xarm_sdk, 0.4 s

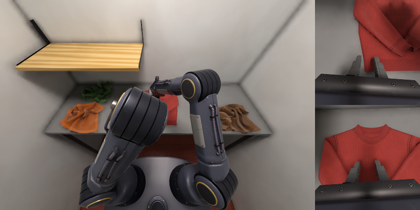R 611 8 860, 49 4 -87, 8 -100 0, 36. L 415 126 844, 54 -6 -84, -9 -100 1, 30. Base. Head 0 52. Camera 48 -1 1469, 61 0 -79, 0 -100 0
right.set_servo_cartesian([610.8, 8.5, 859.9, 179.8, -29.6, 4.7])
right.set_gripper_position(281)
left.set_servo_cartesian([414.9, 126.1, 843.8, 179.6, -32.6, -5.2])
left.set_gripper_position(231)
base.move(0.0, 0.0, 0.0)
head.move(0.0, 52.0)

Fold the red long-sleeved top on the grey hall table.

right.set_servo_cartesian([631.5, 64.7, 853.1, 179.9, -31.0, 4.9])
left.set_servo_cartesian([415.8, 126.2, 844.0, 179.6, -33.1, -5.2])
base.move(0.0, -0.1, 0.0)
head.move(0.1, 51.9)
